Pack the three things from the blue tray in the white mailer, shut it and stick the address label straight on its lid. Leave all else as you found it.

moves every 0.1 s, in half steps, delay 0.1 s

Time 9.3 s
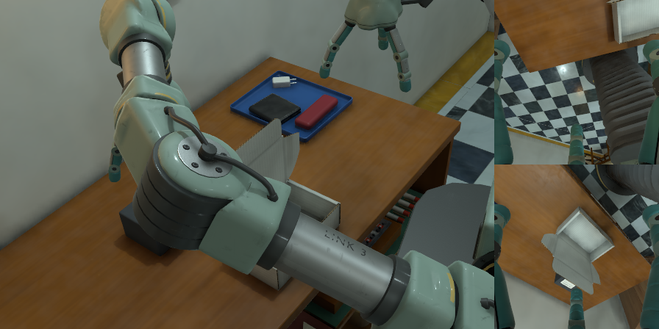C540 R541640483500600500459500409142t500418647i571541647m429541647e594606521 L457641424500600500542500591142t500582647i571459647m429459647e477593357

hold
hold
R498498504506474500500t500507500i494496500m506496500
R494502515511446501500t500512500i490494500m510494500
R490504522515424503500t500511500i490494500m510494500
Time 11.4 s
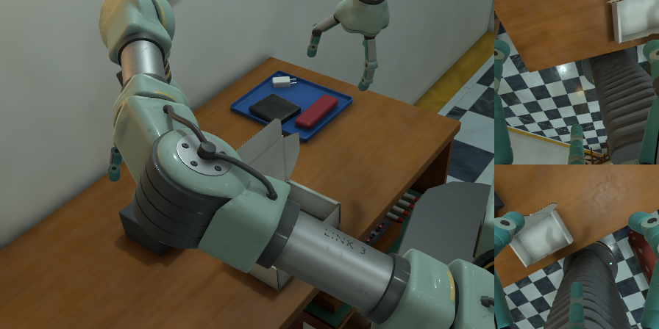C540 R533647502480595524597523492119t500432647i559534647m441534647e605606521 L457641424500600500542500591142t500582647i571459647m429459647e477592357

R488508526532416489500
R491510526534416487500e518506500
R489510527534416487500e521506500
R491510526534416487500
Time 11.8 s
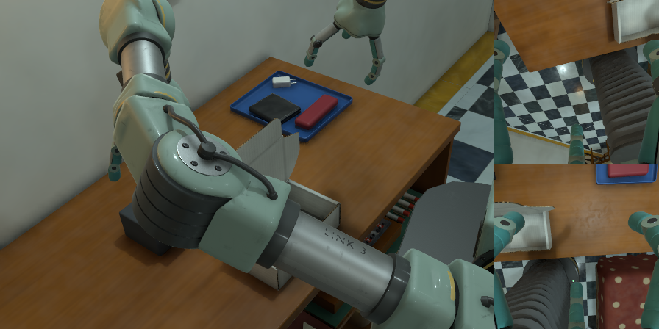C540 R531648507474592529591514538119t500432647i559534647m441534647e608608521 L457641424500600500542500591142t500582647i571459647m429459647e477592357

R491510526534416487500
R491510526535418489500
R491510526534422487500
R493506519525442492500
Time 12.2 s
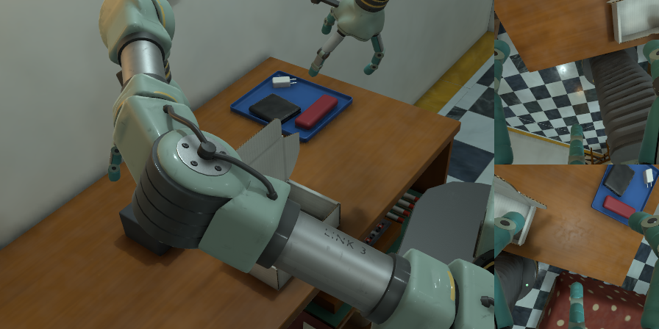C540 R529650511466589532566498575119t500432647i559534647m441534647e612610522 L457641424500600500542500591142t500582647i571459647m429459647e477592357

hold
hold
hold
R502496496502498499500
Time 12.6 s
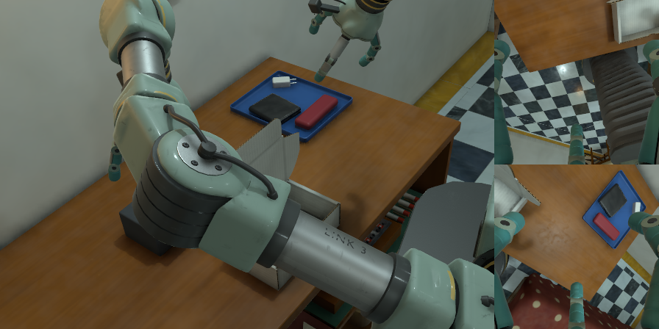C540 R527652514461587532545487589119t500432647i559534647m441534647e614612522 L457641424500600500542500591142t500582647i571459647m429459647e477592357

hold
hold
hold
hold
hold
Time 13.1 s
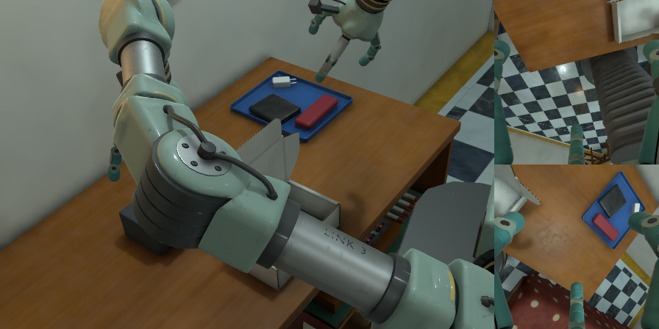C540 R528651514462587532544487589119t500432647i559534647m441534647e614612522 L457641424500600500542500591142t500582647i571459647m429459647e477592357

R502496496
R502494493
hold
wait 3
B500499502
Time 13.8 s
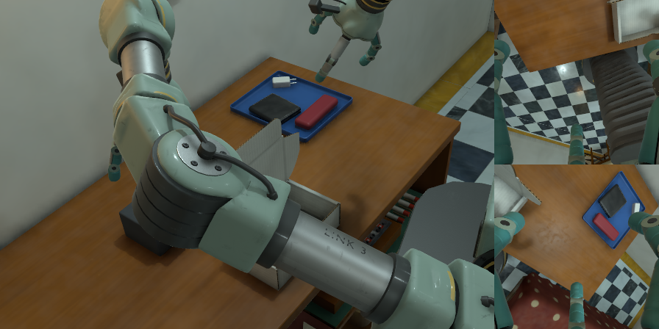C540 R528651514462587532544487589119t500432647i559534647m441534647e614612522 L457641424500600500542500591142t500582647i571459647m429459647e477592357

B500492511
R502496499 B501482526
B502470542
B502460556
